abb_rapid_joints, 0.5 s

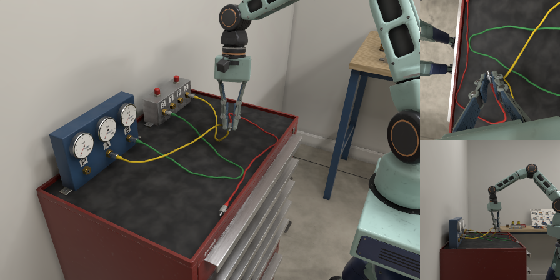R joints 45 36 38 95 -9 65 -117, 495 -84 89, -10 25 -96, 93 37 -1, 13. Torso joints 426. Base. Camera 100 759 646, 40 -73 -55, -88 -48 0
MoveAbsJ [44.6,35.8,38.0,94.9,-8.9,64.7,-117.5], vmax, fine, tool0;
g_MoveTo 13.0;
Set_torso [425.9];
Set_base [0.0,0.0,0.0];

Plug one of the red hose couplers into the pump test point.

MoveAbsJ [43.1,36.9,33.0,90.9,-4.9,61.5,-102.1], vmax, fine, tool0;
g_MoveTo 0.2;
